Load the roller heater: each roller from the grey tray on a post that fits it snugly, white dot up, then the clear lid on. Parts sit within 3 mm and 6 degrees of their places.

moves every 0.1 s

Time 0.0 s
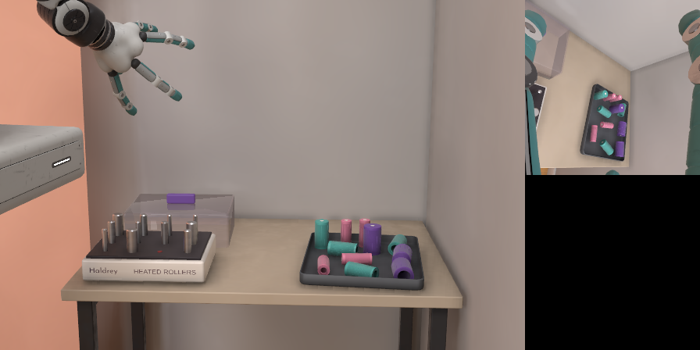C513 R446535626549546575585496447158t500410647i585472647m553573647r447573647l415472647e397436508

R500499499
B502502504
B507506516
B514511531
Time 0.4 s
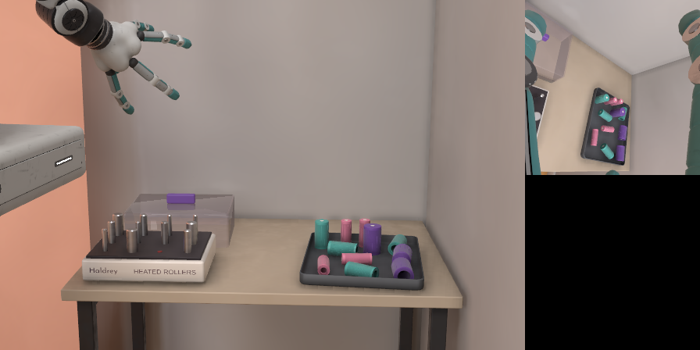C513 R443535630546545576586496450158t500410647i585472647m553573647r447573647l415472647e398436509

B520516545
B524521556
B528524564
B530526569
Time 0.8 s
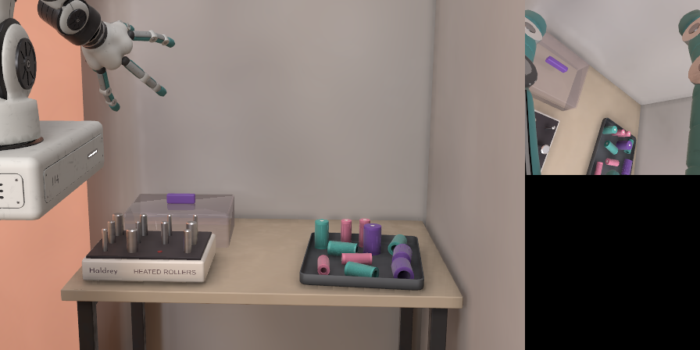C513 R431535646532546583594496466158t500410647i585472647m553573647r447573647l415472647e408436519

B530527571
B528526569
B526523562
B522519553
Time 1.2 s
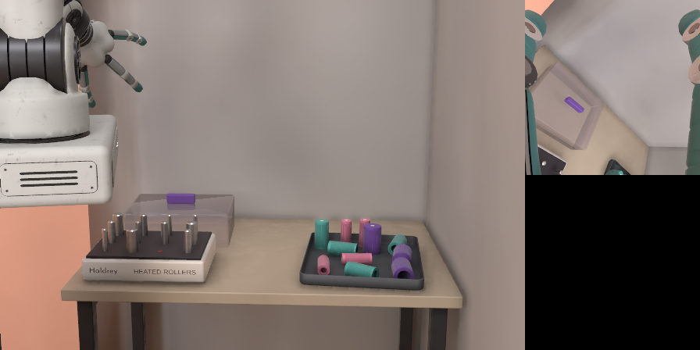C513 R414535662515546588599496485158t500410647i585472647m553573647r447573647l415472647e417436532

B517515541
B511510527
B505504512
hold
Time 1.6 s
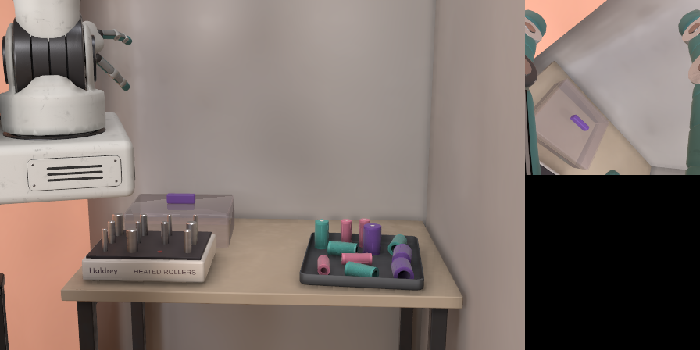C513 R408535667509546589600496492158t500410647i585472647m553573647r447573647l415472647e420436539

hold
hold
hold
hold
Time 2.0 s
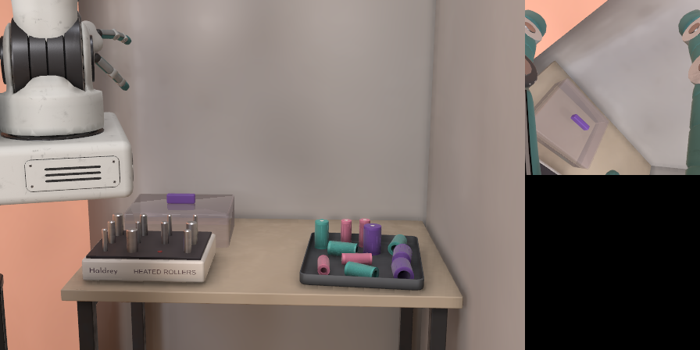C513 R407535666509546589600496492158t500410647i585472647m553573647r447573647l415472647e419436539

hold
hold
hold
R501502499
R501507499e500508502
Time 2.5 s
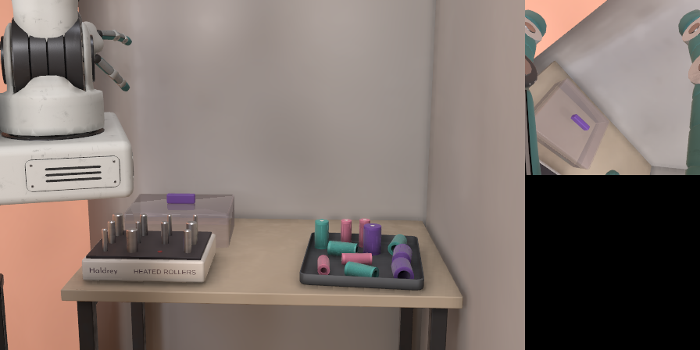C513 R408536666509546589600496492158t500410647i585472647m553573647r447573647l415472647e419436539

R500513499e500515500
R500518499e500520500
R501521499e499521503
R501525499e499521505
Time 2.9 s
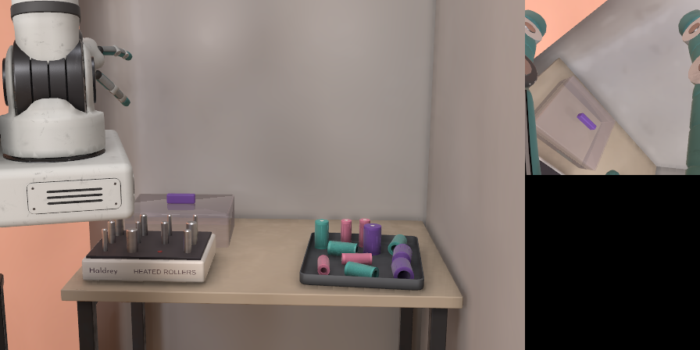C513 R408545666509546589600496492158t500410647i585472647m553573647r447573647l415472647e419444539

R501522499e499521504
R501519499e500520501
R501519498e500520501
R500520498e499521502
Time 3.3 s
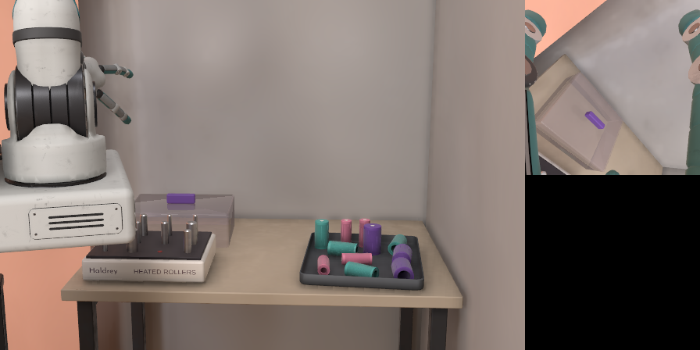C513 R408554666509546589600496492158t500410647i585472647m553573647r447573647l415472647e419453540

R500519499e500521501
R501518500e500521501
R501519499e500521501
R500520499e500521501
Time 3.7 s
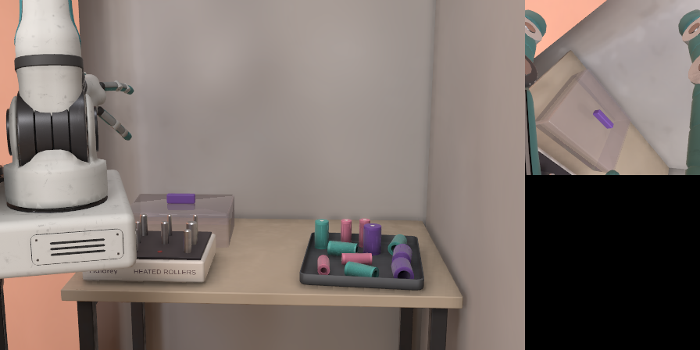C513 R408563666509546589600496492158t500410647i585472647m553573647r447573647l415472647e419462540

R500521499e500521502
R501519499e500521501
R501519499e500521500
R501520499e500521501
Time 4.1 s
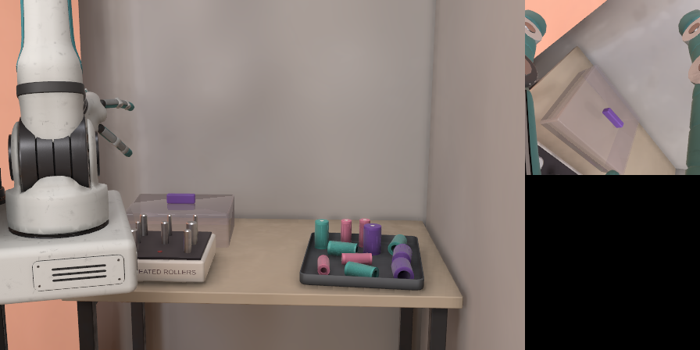C513 R408571666509546589600496492158t500410647i585472647m553573647r447573647l415472647e419471540

R500520499e500521502
R500518499e500520500
R501514499e501520497
R501508499e501514496
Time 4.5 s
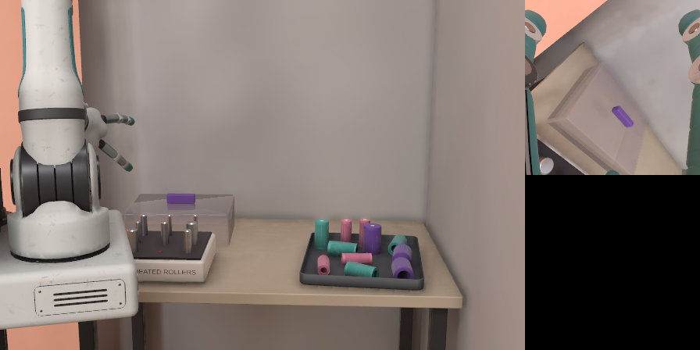C513 R408580666509546589600496492158t500410647i585472647m553573647r447573647l415472647e419480539

hold
hold
hold
hold
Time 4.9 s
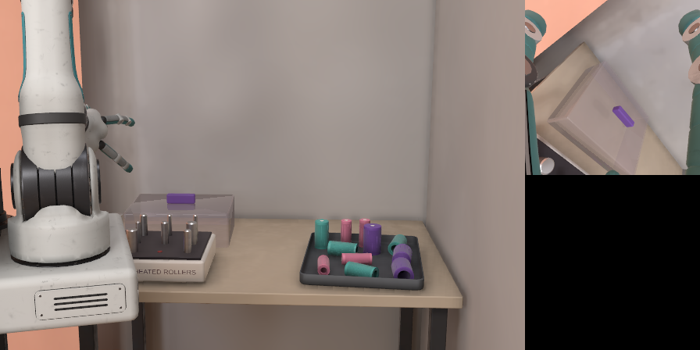C513 R408580666509546589600496492158t500410647i585472647m553573647r447573647l415472647e419481539

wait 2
Ri505498498l495498498
Ri514496493l486496493
Ri518494490l482494490
Ri520494486l480494486
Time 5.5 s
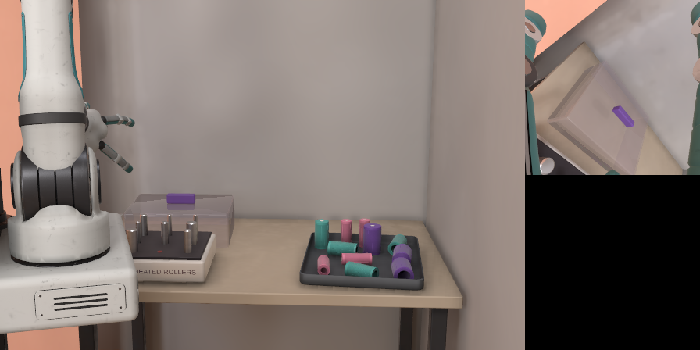C513 R408580666509546589600496492158t500410647i594470643m553573647r447573647l406470643e419481539

Ri516495488l484495488
hold
hold
hold
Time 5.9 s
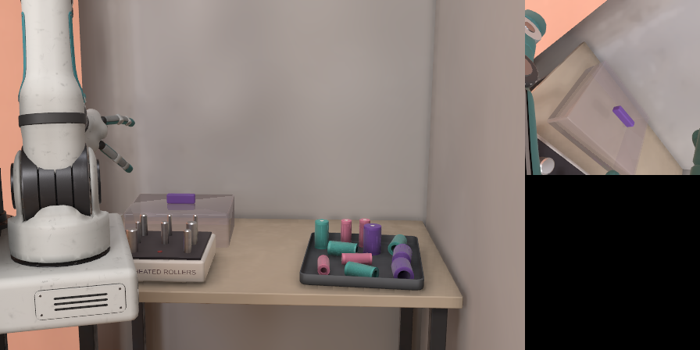C513 R408580666509546589600496492158t500410647i613464629m553573647r447573647l387464629e419481539

R505498498t500502500m499498500r501498500
R510497498499500500500t500505500m497496500r503496500
R516498497498501501500t500509500m495493500r505493500
R520501497496501501500t500510500m494492500r506492500
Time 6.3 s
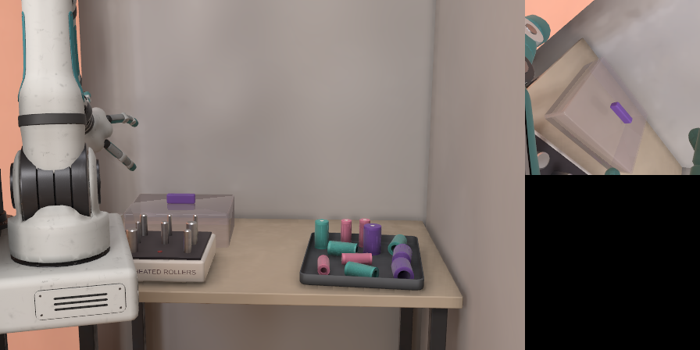C513 R411580666509547588600497492153t500415647i613463629m550568647r450568647l387463629e420481537

R523503497495501500500t500510500m494492500r506492500
R525505497494501500500t500507500m494492500r506492500
R527506496493501501500t500506500m494491500r506491500
R529507496493501501500t500505500m494491500r506491500
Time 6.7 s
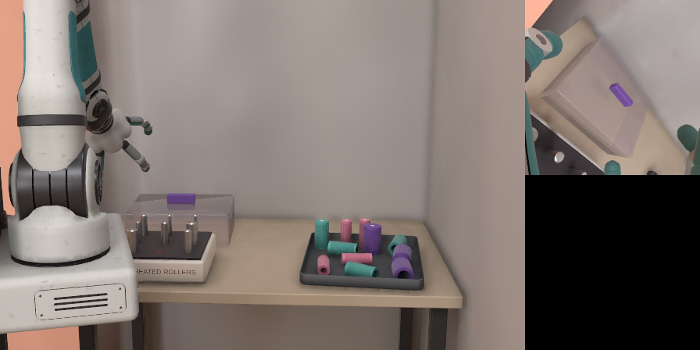C513 R422582664509555583600497491129t500426647i613463629m542558647r458558647l387463629e422481536

R529508497493501501500t500506500m494491500r506491500
R528508497493501501500t500507500m493491500r507491500
R528508496493502501500t500508500m493491500r507491500
R528509496493502501500t500508500m493491500r507491500
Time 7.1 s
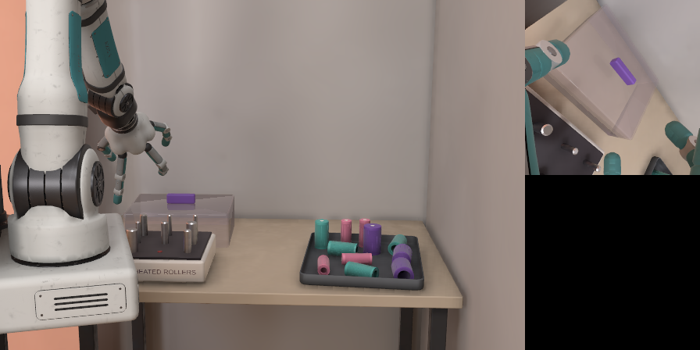C513 R434586663510564577599497489106t500435647i613463629m535547647r465547647l387463629e424481537

R528509496493501501500t500508500m493491500r507491500
R529509496493501501500t500508500m493491500r507491500
R529509496493501501500t500508500m493490500r507490500
R529510496493501501500t500509500m493490500r507490500
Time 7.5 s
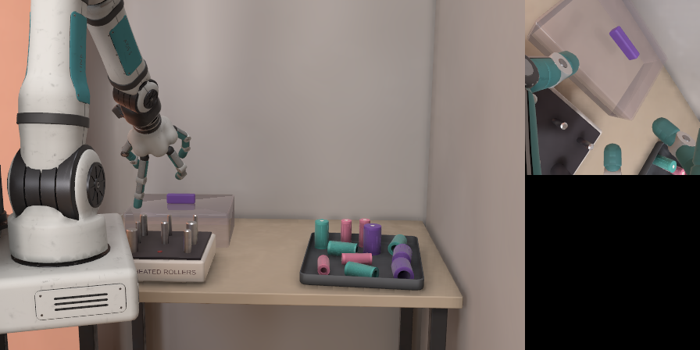C513 R446590662510572569599498488081t500445647i613463629m527537647r473537647l387463629e426481540

R529510497493501501500t500510500m493490500r507490500
R529510496492501502500t500511500m493490500r507490500
R529510496492501502500t500511499m493490499r507490499
R528510496493501501500t500511499m493490499r507490499
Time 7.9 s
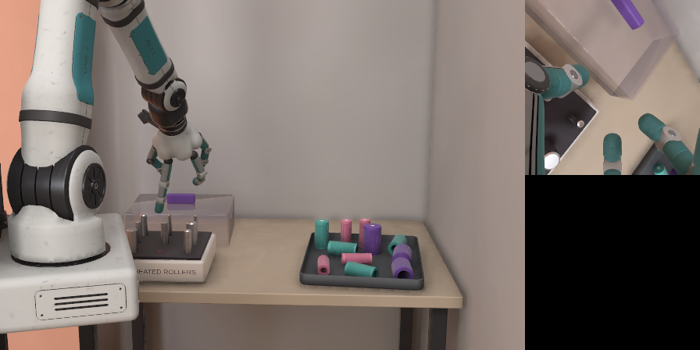C513 R459595660509580560599499487054t500457647i613463629m518525647r482525647l387463629e430483545

R527510496493501501500t500511500m496495500r504495500
R527510496492501502500t500511500m497496500r503496500
R528509497492501502500t500511500m498497500r502497500
R528509497492501502500t500511500m498497500r502497500
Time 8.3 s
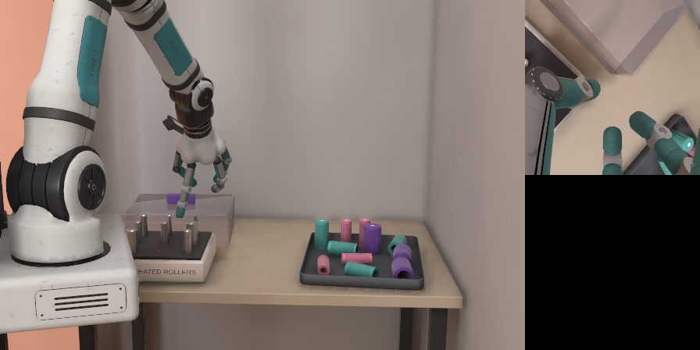C513 R471600659507586550599500486035t500471647i613463629m514519647r486519647l387463629e435485551

R527510496493501502500t500503498m497496498r503496498
R526510496493500501500t500510494i497501502m493490494r507490494l503501502
R526510497493500501500t500502500i500500499m499500500r501500500l500500499
R527510497493500502500t500503499i500500499m499498499r501498499l500500499
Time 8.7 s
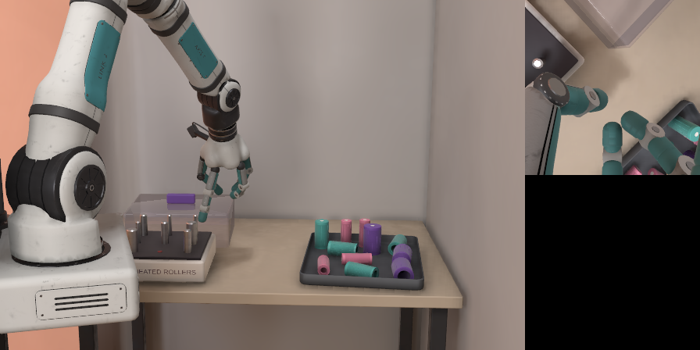C513 R482605657505592540599501485017t500481643i611464631m509512644r491512644l389464631e441489557

R527510497492500502500t500509496i497501503m495494496r505494496l503501503
R526510497492500501500t500497502i501499499m502503502r498503502l499499499
R526510497493501501500t500496502m502503502r498503502
R526510496493500502500t500502500i499500501m499499500r501499500l502500501
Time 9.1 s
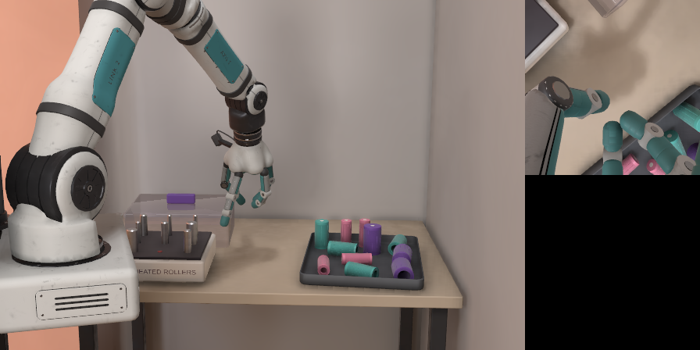C513 R494610656502596529599503485020t500480645i611464630m510514645r490514645l389464630e449494564

R526510496493500502500t500499502i502500499m503503502r497503502l498500499
R526511497493500501500
R526511497493500501500
R526511497494500501500
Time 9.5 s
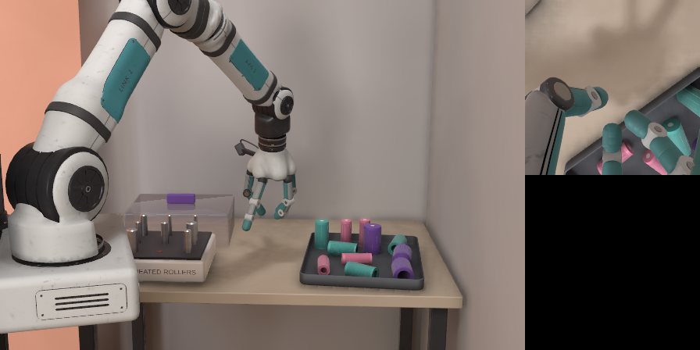C513 R505615655499598519599504485023t500480646i613463629m512515646r488515646l387463629e457502570

R525512497494500501500
R525512497494500501500
R524512497494500501500
R522511497494499501500
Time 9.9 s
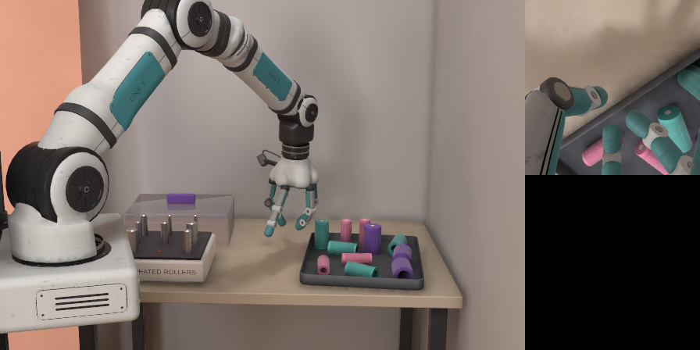C513 R517621653496600509599505484025t500479647i613464629m512516647r488516647l387464629e465511576

R519511497495499501500
R515510497496500500500
R510509497497500500500
R507507498498500500500
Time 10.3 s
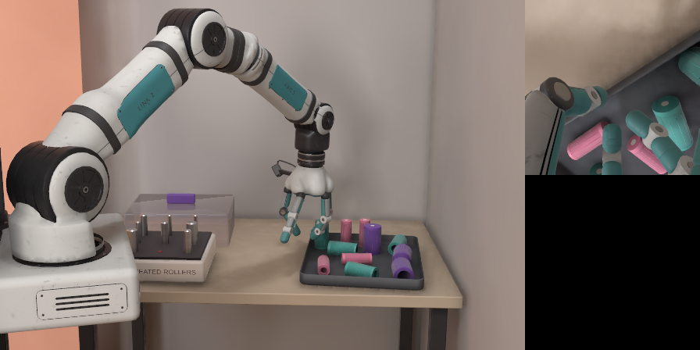C513 R524626652495600502599505485025t500479647i613464629m512516647r488516647l387464629e470518579

hold
R501500499
hold
R499499499
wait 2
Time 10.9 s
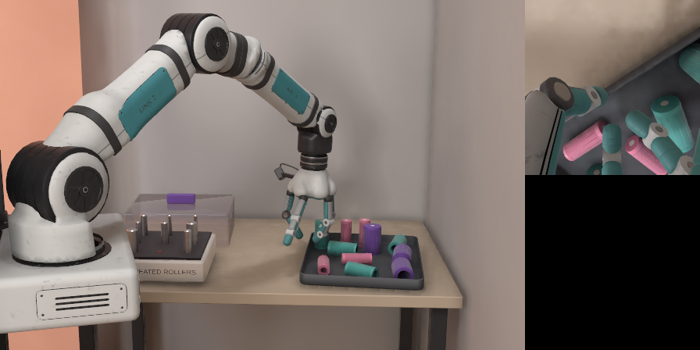C513 R525627652495600501599505485025t500479647i613464629m512516647r488516647l387464629e470520580

R499498498
R499497498
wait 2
R499499499
hold
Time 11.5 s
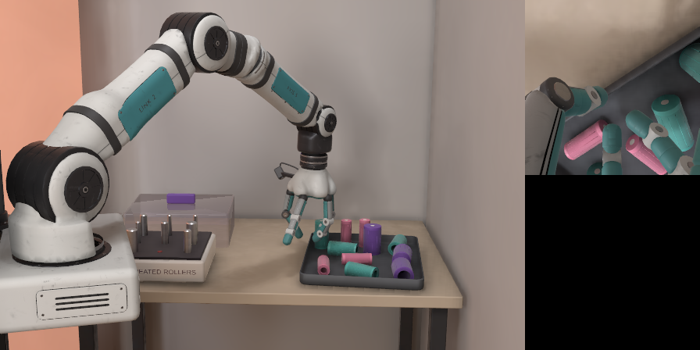C513 R525627652495600501599505485025t500479647i613464629m512516647r488516647l387464629e470519580

R498503498
R498512496500501500500
R498518496
R498520497
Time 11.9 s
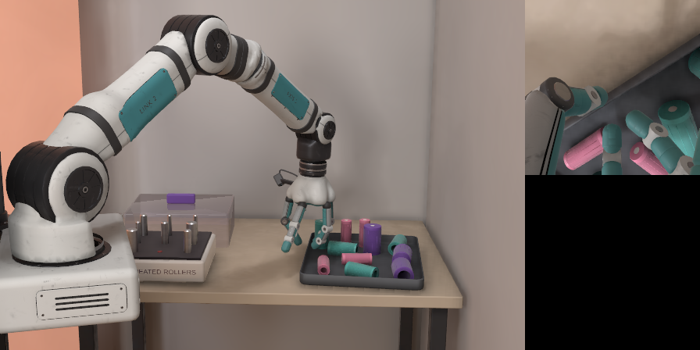C513 R525632651495600501599505484025t500479647i613464629m512516647r488516647l387464629e471521580

R499517498
R499511499
R499505499500500500500
R499502499
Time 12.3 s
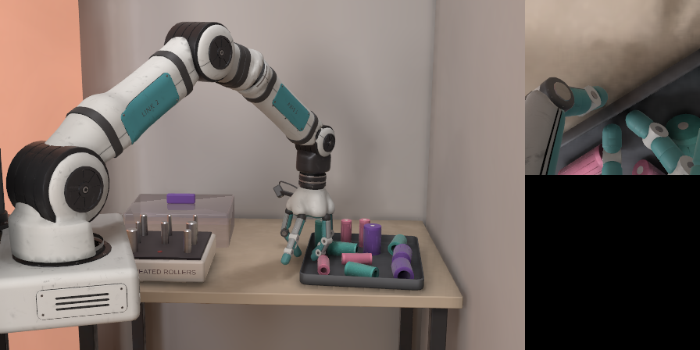C513 R525638651495600501599505484025t500479647i613464629m512516647r488516647l387464629e472524582

hold
hold
Rt500504500m497497500r503497500
Rt500505500m497496500r503496500
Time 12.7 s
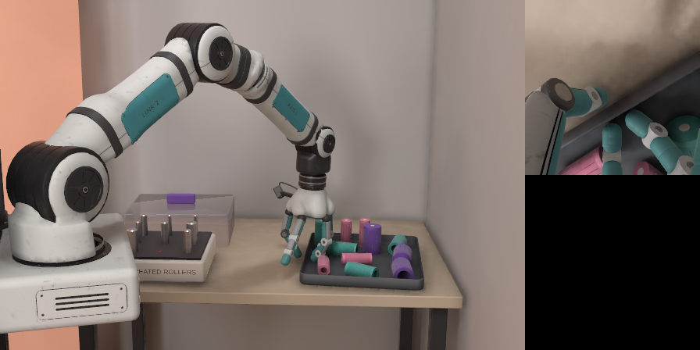C513 R525638651495600501599505484022t500481647i613464629m511516647r489515647l387464629e472524582

Rt500505500m496496500r504496500
Rt500505500m496495500r504495500
Rt500505500m496495500r504495500
Rt500505500m497495500r503495500
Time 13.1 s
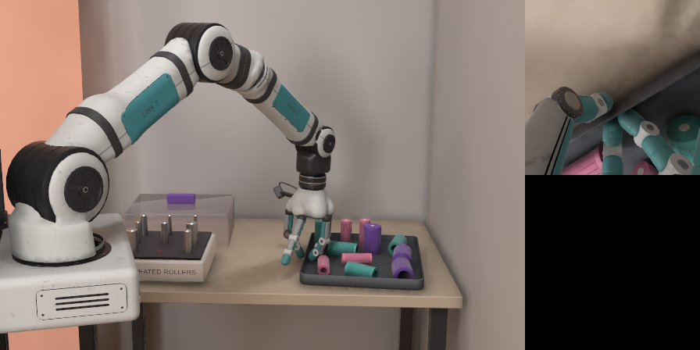C513 R525638651495600501599505484009t500487647i613464629m507510647r493510647l387464629e472524582

Rt500506499m496495499r504495499
Rt500506500m495494501r505494501
Rt500501499m495494501r505494501
Rt500505496i499500501m496495495r504495495l501500501
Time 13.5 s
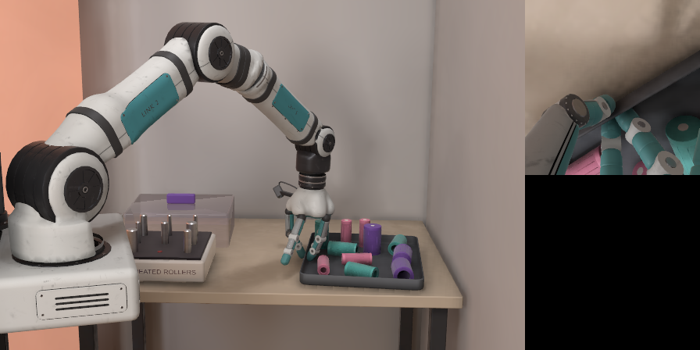C513 R525638651495600501599505484003t500490648i613464629m506506650r494506650l387464629e472524582

Rt500513491i496501503m491490489r509490489l504501503
Rt500521486i493502506m487486484r513486484l507502506
Rt500520486m487486485
Rt500520487i494502505m487485486r513485486l506502505
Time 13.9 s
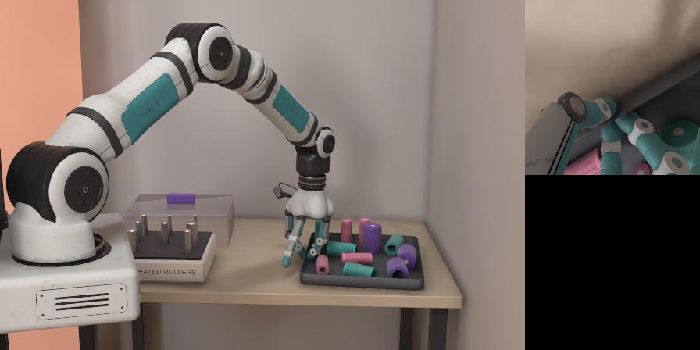C513 R525638651495600501599505484000t500492645i607465634m506505646r494506647l393465634e472524582

Rt500519487i494502505l506502505
R498498499i494502505l506502505
R495498499i494502504l506502504
R491497500
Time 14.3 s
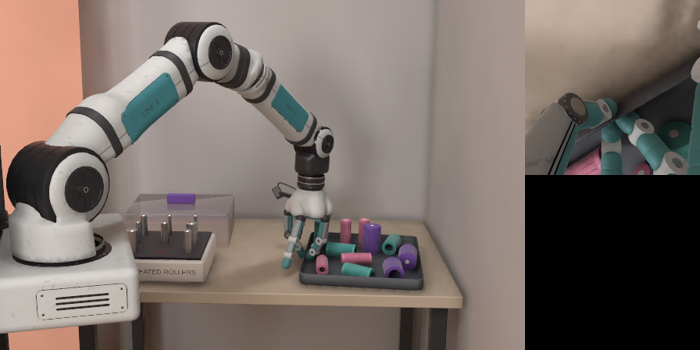C513 R524638651495600501599505484000t500493645i601467639m506506647r494506647l399467639e472523582

R486497501
R483498502t500518488i496501502m487484486r513484486l504501502
R483498502i495502503l505502503
R486498501
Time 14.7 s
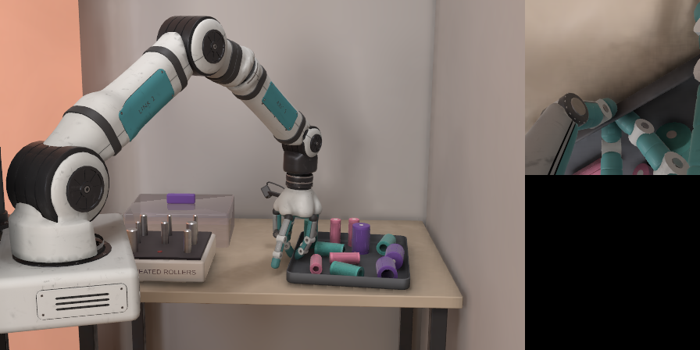C513 R517638652495600501599505484000t500493645i595469643m506506647r494506647l405469643e469521582

R489498500i496501502l504501502
R493498500
hold
Ri498501501l502501501
